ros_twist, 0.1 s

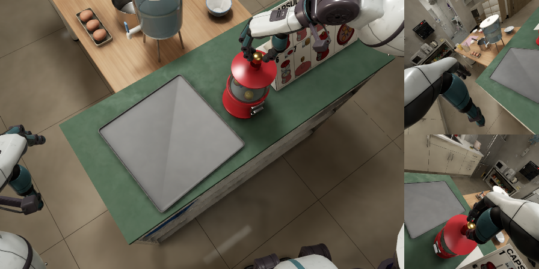R 722 122 276, 0 0 -100, 53 85 0, 21, tips 21 37 153, 34 78 154, 9 78 154. L 492 696 326, 0 0 -100, -100 0 0, 119, tips 21 14 152, 30 -130 154, 6 -130 154. Camera 271 401 962, 34 -10 -93, -21 -98 3

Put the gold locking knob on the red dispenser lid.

right_twist: {linear: {x: -0.005, y: 0.006, z: -0.012}, angular: {x: 0.00, y: 0.00, z: 0.00}}
right_gripper: {position: 0.006}
right_thumb: {thumb_x: 0.000, thumb_y: 0.000, thumb_z: 0.000}
right_index: {index_x: 0.000, index_y: 0.000, index_z: 0.000}
right_middle: {middle_x: 0.000, middle_y: 0.000, middle_z: 0.000}
left_twist: {linear: {x: 0.000, y: 0.000, z: 0.000}, angular: {x: 0.00, y: 0.00, z: 0.00}}
left_gripper: {position: 0.119}
left_thumb: {thumb_x: 0.000, thumb_y: 0.000, thumb_z: 0.000}
left_index: {index_x: 0.000, index_y: 0.000, index_z: 0.000}
left_middle: {middle_x: 0.000, middle_y: 0.000, middle_z: 0.000}
